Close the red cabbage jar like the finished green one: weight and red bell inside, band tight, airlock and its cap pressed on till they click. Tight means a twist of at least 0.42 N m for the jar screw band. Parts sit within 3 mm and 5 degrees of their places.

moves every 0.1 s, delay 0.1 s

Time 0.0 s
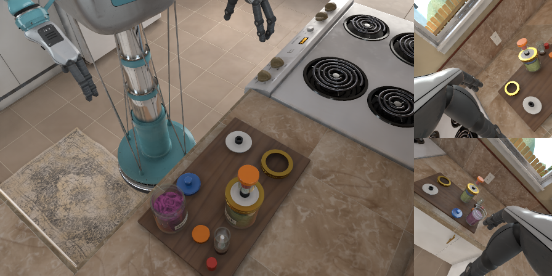C553 R424625385500600500570500429096t515488623i521606624m504606625e340546400 L523611417500600500430500571096t515512623i521394624m504394625e532587499

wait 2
R502501497500498500500
R506503494499496501500e498516497
R509505491499493502500e498530496
R512506489499490501500e499537497
R514506489499488501500
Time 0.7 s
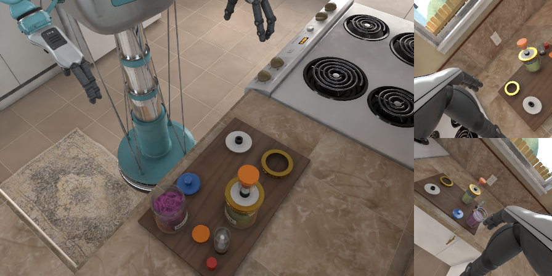C553 R427627382498600499576501435096t515488623i521606624m504606625e339557399 L523611417500600500430500571096t515512623i521394624m504394625e532587499

R516507491500487501500
R516507493501487500500
R516507495501487499500e507539501
R514506497500488498500e508533502
R511504498500490498500e508525502
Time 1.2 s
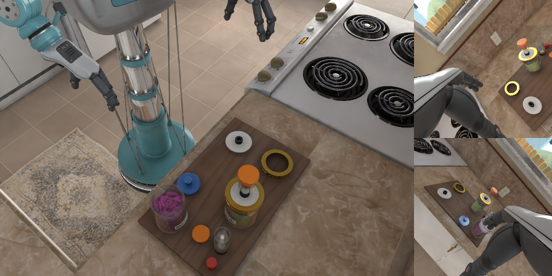C553 R434630378498600500588501452096t515488623i521606624m504606625e342576398 L523611417500600500430500571096t515512623i521394624m504394625e532587499

R507503499500494499500e505515501
Re503508501
R500500500500499500500
hold
hold
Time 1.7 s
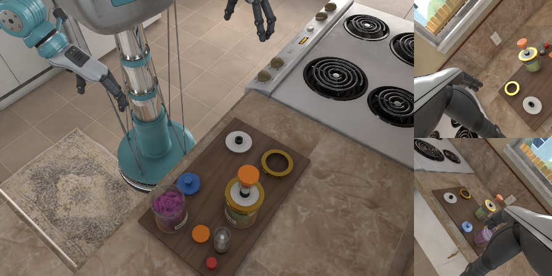C553 R438631378500600500592500462096t515488623i521606624m504606625e344583399 L523611417500600500430500571096t515512623i521394624m504394625e532587499

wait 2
Re500501499 L500499500e500501499
Le500503498
R500499500e500503498 Le501504498
Re500504498 Le501504498
Re500506498 Le501505497
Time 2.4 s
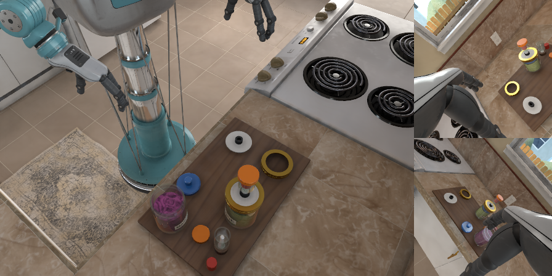C553 R438631378500600500592500462096t515488623i521606624m504606625e344584399 L523611417500600500430500571096t515512623i521394624m504394625e532588498

Re500506497 Le501506496
Re500507497 Le501507496
Re500509497 Le501508495
Re501510497 L500499500e501508495
Re501511497 Le501508494
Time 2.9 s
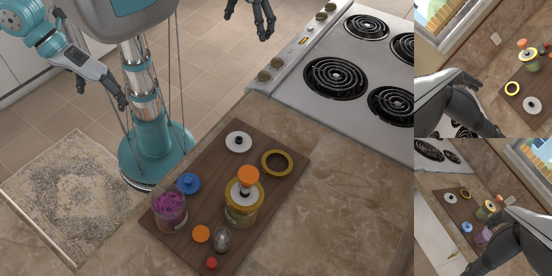C553 R438631378500600500592500462096t515488623i521606624m504606625e343588397 L523611417500600500430500571096t515512623i521394624m504394625e532592496

Re501511497 Le501508494
Re501512497 Le501509494
Re502513497 Le501508494
Re503514497 Le501508494
Re503515496 Le501508494
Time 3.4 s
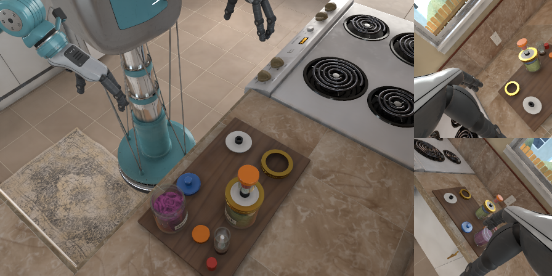C553 R438631378500600500592500462096t515488623i521606624m504606625e344594396 L523611417500600500430500571096t515512623i521394624m504394625e533596493

Re504517496 Le501509493
Re505520495 Le500509493
Re506520495 Le500508493
Re506520495 Le500508494
Re507520495 Le500507494
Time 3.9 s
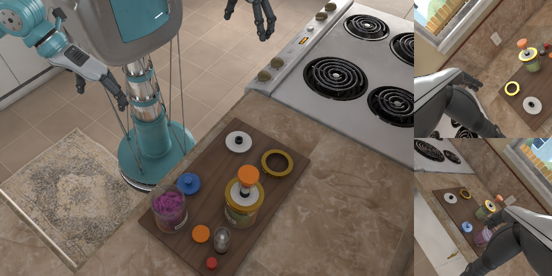C553 R438631378500600500592500462096t515488623i521606624m504606625e346603394 L523611417500600500430500571096t515512623i521394624m504394625e533601490

Re507519494 Le500507494
Re509521493 Le500507494
Re510522493 Le501506495
Re511520492 L500500500e502503496
Re510518493 Le502502498
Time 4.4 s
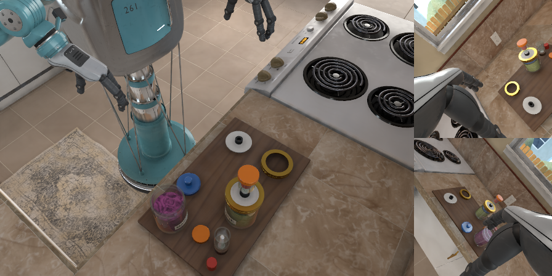C553 R438631378500600500592500462096t515488623i521606624m504606625e350614390 L523611417500600500430500571096t515512623i521394624m504394625e533605487

R500501500e508514494 Le502501499
Re506510496 L500500500
R500501500e505508496 Le501500500
Re505506497 L500501500
hold
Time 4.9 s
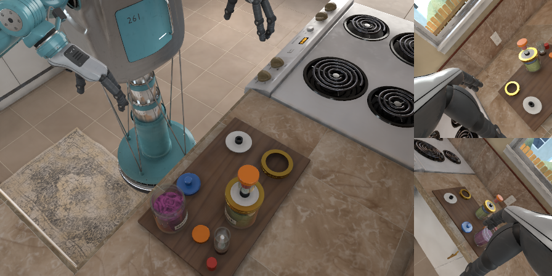C553 R438631378500600500592500462096t515488623i521606624m504606625e354621388 L523611417500600500430500571096t515512623i521394624m504394625e534605486

hold
hold
hold
hold
B500499501
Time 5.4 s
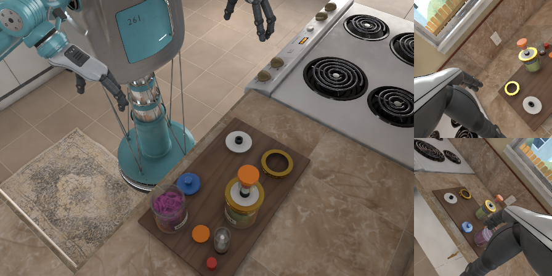C553 R438631378500600500592500462096t515488623i521606624m504606625e355622387 L523611417500600500430500571096t515512623i521394624m504394625e534605486

B504494505
B511484514
L500501497 B519472524
B526462532
B531456538
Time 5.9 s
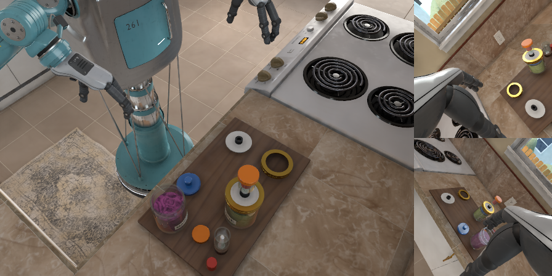C553 R442631369500600500594500467096t515488623i521606624m504606625e358622376 L525611412500600500426500567096t515512623i521394624m504394625e533605483

B533453541
B533453541
B531456539
B527461534
B522469527
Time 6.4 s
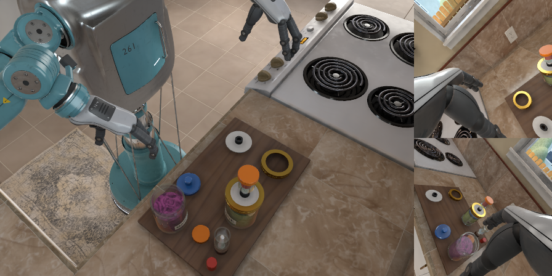C553 R459631341500600500598500482096t515488623i521606624m504606625e374622336 L534611397500600500416500555096t515512623i521394624m504394625e531605468

B514480518
B506491508
hold
hold
hold
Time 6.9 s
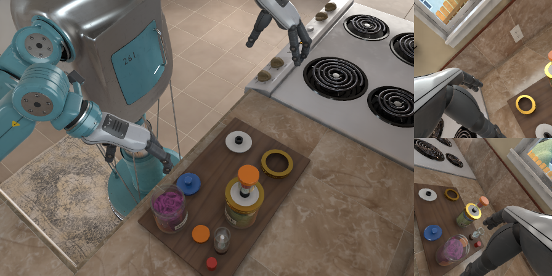C553 R464631334500600500599500486096t515488623i521606624m504606625e382622322 L537611393500600500414500551096t515512623i521394624m504394625e531605463

hold
hold
hold
hold
Ri499500500m500496500
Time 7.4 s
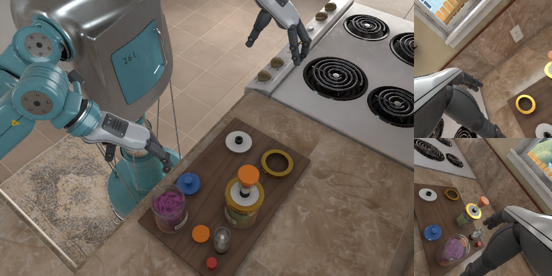C553 R464631334500600500599500486096t515488623i521606624m504606625e382622322 L537611393500600500414500551096t515512623i521394624m504394625e531605463

Ri497500500m500476497
Ri496500500m501449480
Ri495500500m502444456
Rm502464456
Rm501487472
Rm501497491
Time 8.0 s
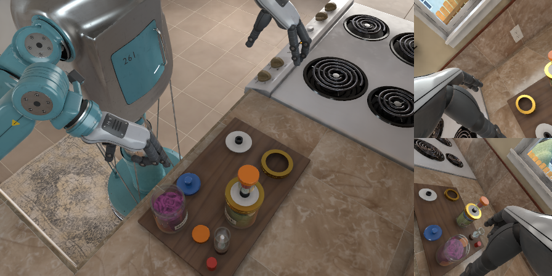C553 R464631334500600500599500486073t515488623i516605624m506546587e382622322 L537611393500600500414500551096t515512623i521394624m504394625e531605463

Rm500499495
hold
hold
R503507503500499500500t500505502i500489502
R507515508500497500500t500511502i500484502m500500499
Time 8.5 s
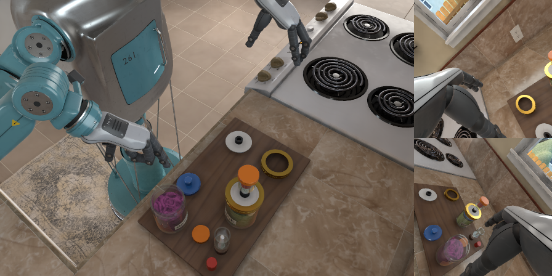C553 R464631334500600500599500486072t515488623i515605624m506544575e382622322 L537611393500600500414500551096t515512623i521394624m504394625e531605463

R512525513500494500500t500511501i500484501
R516533517500492500500t500512500i500489500
R519539519500491500500t500510500i500489500
R520541520500491500500t500511500i500488500
R520541521500491500500t500512500i500489500
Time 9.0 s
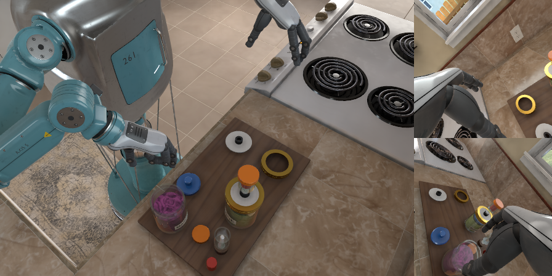C553 R472648342500600500600500499044t515505625i515583626m506544574e387633323 L537611393500600500414500551096t515512623i521394624m504394625e531605463

R520541521500491499500t500510500i500495500
R519542521500491499500t500509500i500495500
R518542520500491500500t500498500i500498500
R516542517500491500500t500507499i501488498m500500499
R513541513500492499500t500501500i500499500m500500501
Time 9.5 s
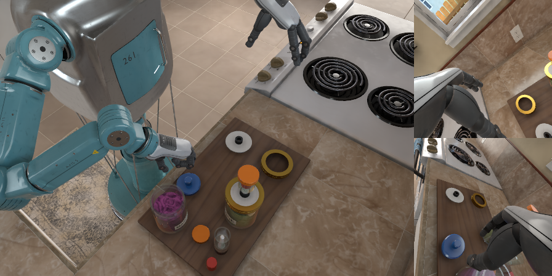C553 R483670353500600500599500516028t515515625i515573626m506544574e395647327 L537611393500600500414500551096t515512623i521394624m504394625e531605463

R508533509500494499500t500505500
R503523504500496500500t500505500i500498500m500500501
R501512501500498500500t500503500i500502500
hold
Ri499503500
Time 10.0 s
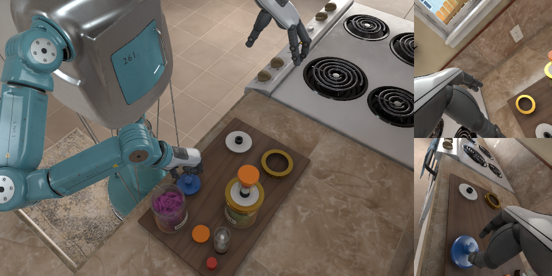C553 R486683356500600500597500524020t515521624i516569625m506544575e395652330 L537611393500600500414500551096t515512623i521394624m504394625e531605463

hold
R500501500
R500506499
R500512499
R500515499
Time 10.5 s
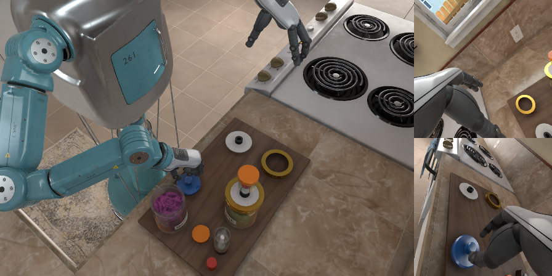C553 R486686356500600500597500524021t515521625i515572625m506544575e395652330 L537611393500600500414500551096t515512623i521394624m504394625e531605463

R500514500
R500511500
R500507500
hold
R500501500
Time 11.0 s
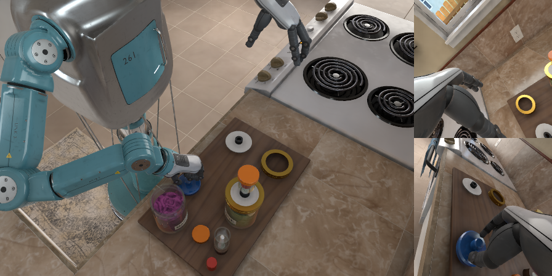C553 R486691355500600500597500524021t515521625i515572625m506544575e394654331 L537611393500600500414500551096t515512623i521394624m504394625e531605463

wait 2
Rt500503500i500498500
Rt500506500i500496500
Ri500496500
Rt500505500i500495500
Rt500505500i500495500
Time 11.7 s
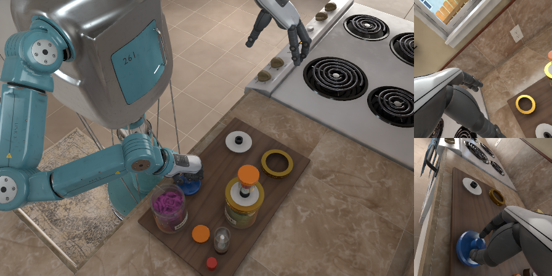C553 R486691356500600500597500524014t516527625i515568625m506544575e394654331 L537611393500600500414500551096t515512623i521394624m504394625e531605463

Ri500495500
Rt499504500i500495500
Rt499499500i500495500
Rt500503499i500498499
Rt501509497i501493497m500500498
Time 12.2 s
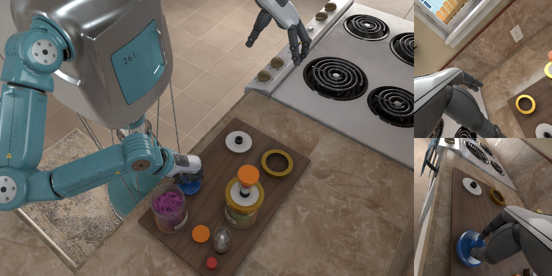C553 R486691356500600500597500524009t515529625i515563626m506544575e394654331 L537611393500600500414500551096t515512623i521394624m504394625e531605463

Rt501516496i502488496m500500497
Rt501517495i502486496
R500498500i502486496m500500497
R500491500t501515495m500500497
R500481500m500500497
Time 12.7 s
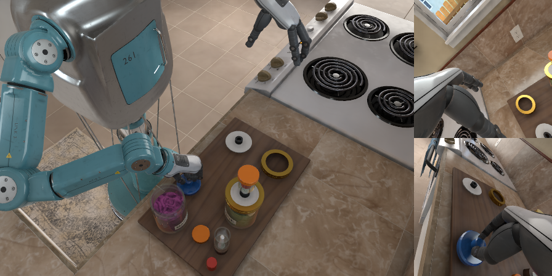C553 R486689355500600500597500524006t515532624i515563625m506544571e394653331 L537611393500600500414500551096t515512623i521394624m504394625e531605463

R500468499m500500497
R499457499
R499450498t502514496m500500497
R498449496
R497449491m500500497
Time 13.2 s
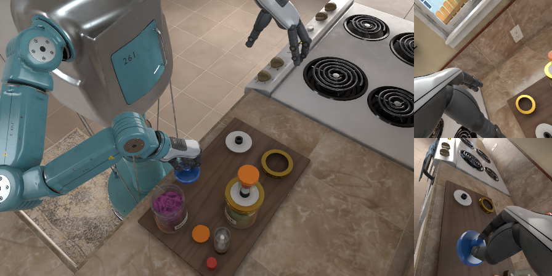C553 R485670355500600500597500524006t515532624i515563625m506544567e398648327 L537611393500600500414500551096t515512623i521394624m504394625e531605463

R494453485
R489468473m500500497
R483484461
R481496456
R483504459
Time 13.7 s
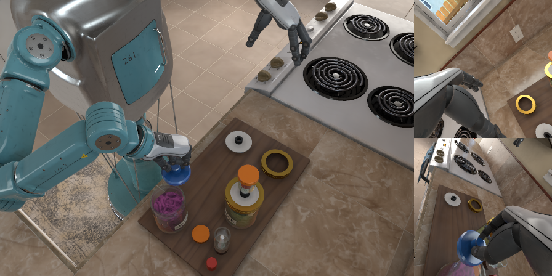C553 R479653341500600500597500524006t516532624i515563625m506544563e395637323 L537611393500600500414500551096t515512623i521394624m504394625e531605463

R489511473
R495515488
R499511497
R500504499
hold
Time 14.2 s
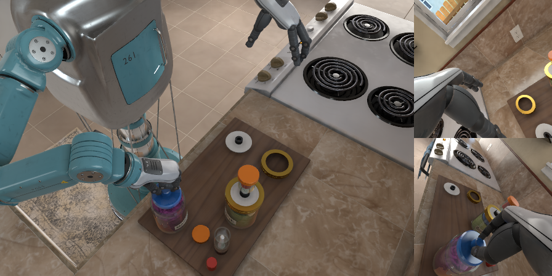C553 R475658331500600500597500524006t516532624i515563625m506544563e386634323 L537611393500600500414500551096t515512623i521394624m504394625e531606463

hold
R499505500
R499511500500500499500
R499515499
R500516499
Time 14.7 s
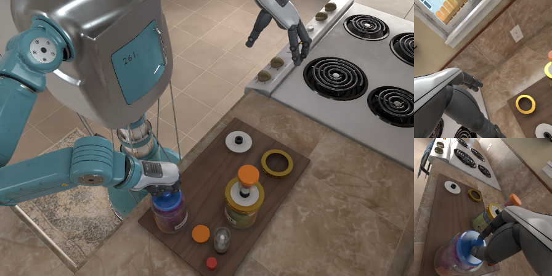C553 R475661331501600500597499524006t516532624i515563625m506544563e384635324 L537611393500600500414500551096t515512623i521394624m504394625e531605463

R500516500
R500515501
R500512500
R500509500
R500507500
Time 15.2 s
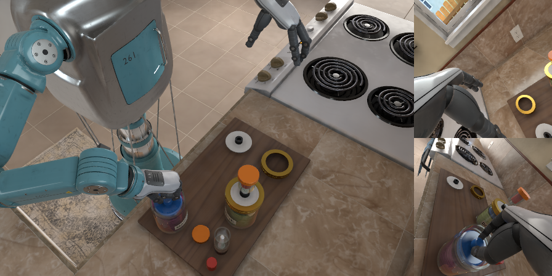C553 R475669331501600500597499524006t516532624i515563625m506544563e382636325 L537611393500600500414500551096t515512623i521394624m504394625e531605463

R500507501
hold
R500501500
hold
hold
Rt500507498i501492498
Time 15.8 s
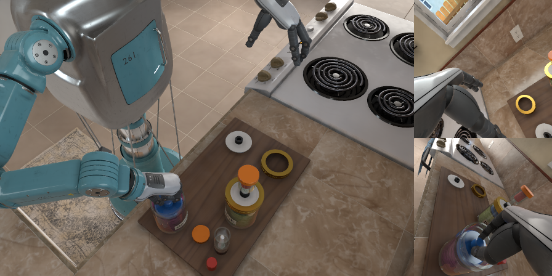C553 R475671331501600500597499524006t516532624i515563625m506544563e382637325 L537611393500600500414500551096t515512623i521394624m504394625e531605463

R500499500t501500500i500499500
Rt500499500i500501500
Rt500499500i500502500
Rt500498500i500502500
R500499500t500498500i500503500
R500494500t500498500i500502500
R500489500t500498500i500501500m500500503
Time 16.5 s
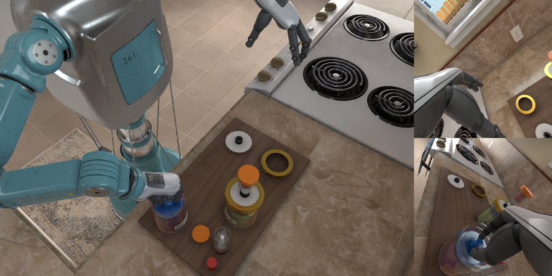C553 R475671331501600500597499524012t516528624i515567626m506544563e382637325 L537611393500600500414500551096t515512623i521394624m504394625e531605463

R500486500m500500506
R500486500m500499507
R500491500m500500503
Rm500499504
Rm500499503
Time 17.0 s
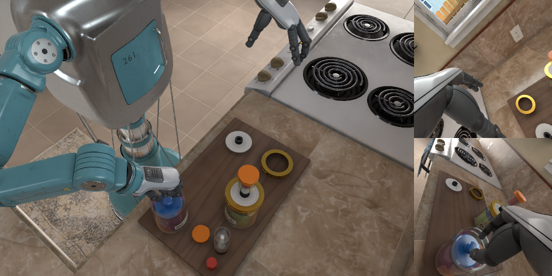C553 R475665331501600500597499524013t516527624i515567626m506543569e383636324 L537611393500600500414500551096t515512623i521394624m504394625e531605463

R500500500
R500499501t500497500i500502500m500500502
R503493505t500493500i500506500
R509488510
R518491522m500501501
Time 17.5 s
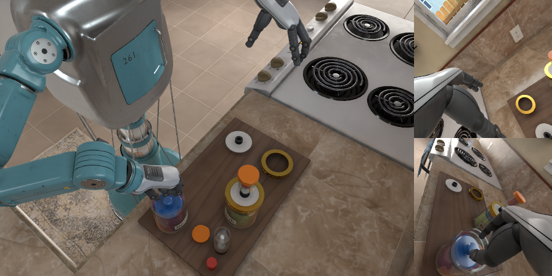C553 R475663332501600500597499524016t515524624i515569626m507542573e384636324 L537611393500600500414500551096t515512623i521394624m504394625e531605463

R527497534
R531502541m500501501
R533506542
R533509543
R533509543
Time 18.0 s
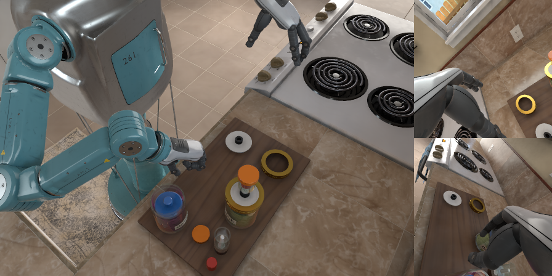C553 R489662349501600500597499524023t515520624i515573626m507543574e403645325 L537611393500600500414500551096t515512623i521394624m504394625e531605463

R533509542
R532509542500499500500
R532509543
R532510542500500500500
R532513541
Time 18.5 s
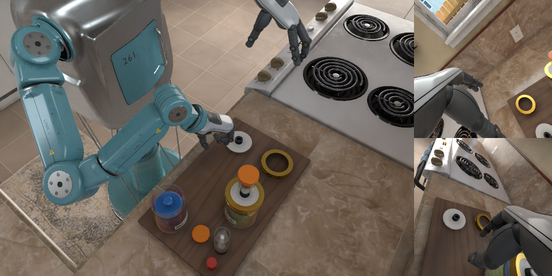C553 R509668374500600500597500525023t515520624i515573626m507543574e432653337 L537611393500600500414500551096t515512623i521394624m504394625e531605463

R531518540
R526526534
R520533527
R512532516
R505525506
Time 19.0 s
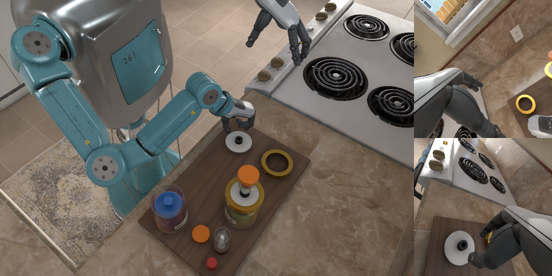C553 R523681392499600500597501525023t515520624i515573626m507543574e443658350 L537611393500600500414500551096t515512623i521394624m504394625e531605463

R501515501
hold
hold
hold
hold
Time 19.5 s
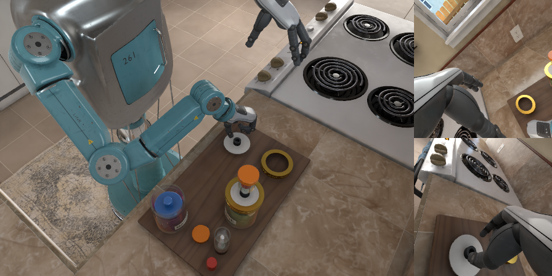C553 R524686393500600500597500525023t515520624i515573626m507543574e441660351 L537611393500600500414500551096t515512623i521394624m504394625e531605463

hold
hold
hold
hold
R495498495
